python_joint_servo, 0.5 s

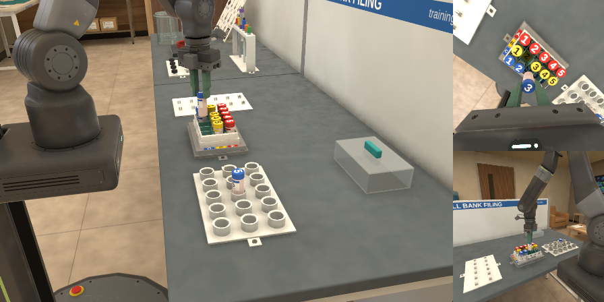R joints -35 32 112 0 36 -11, 392 151 152, 0 0 -100, 71 -70 0, 26. Torso joints 525. Base. Camera 288 -889 502, 14 88 -46, 98 -18 -3
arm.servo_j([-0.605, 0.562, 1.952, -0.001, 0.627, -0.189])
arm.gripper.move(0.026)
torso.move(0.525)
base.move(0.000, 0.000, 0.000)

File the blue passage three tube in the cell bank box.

arm.servo_j([-0.604, 0.716, 1.970, -0.001, 0.453, -0.190])
arm.gripper.move(0.021)
